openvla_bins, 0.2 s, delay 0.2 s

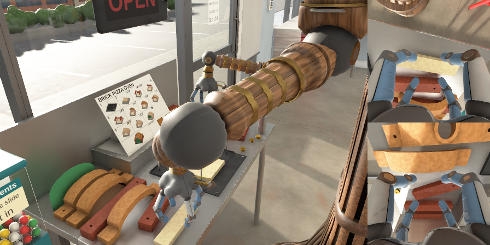R 125 -103 1714, -5 88 48, -97 8 -25, 92, tips 0 -56 179, 56 0 179, 0 56 179, -56 0 179. L -14 313 1005, 1 90 44, 47 39 -79, 88, tips 0 55 178, 53 0 178, 0 -53 178, -53 0 178. Base. Camera 787, -4 -90 -43

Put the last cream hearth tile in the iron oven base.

128 128 128 128 128 128 120 128 128 128 128 128 128 128 128 128 128 128 128 124 133 133 130 142 135 120 128 129 128 128 128 128 128 128 128 128 128 128 128 128 128
